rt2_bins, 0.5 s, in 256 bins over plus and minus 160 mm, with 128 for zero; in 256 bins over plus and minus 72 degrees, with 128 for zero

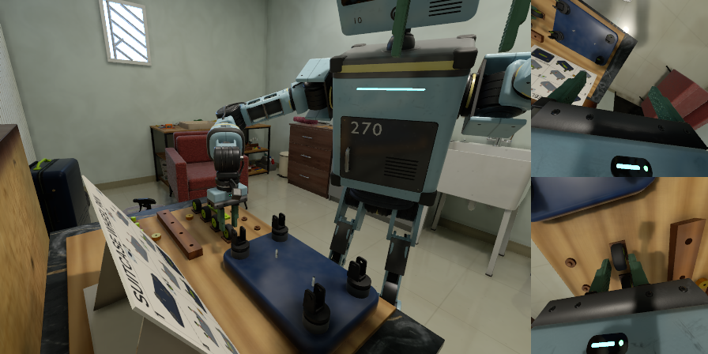R 426 -341 62, 0 0 -100, 95 -31 0, 32. L 485 117 513, 0 0 -100, 0 100 0, 110. Base. Camera 927 125 439, -79 -53 -31, -56 83 3

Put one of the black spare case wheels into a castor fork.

0 129 133 140 128 128 128 233 128 128 128 128 128 128 0 128 128 128
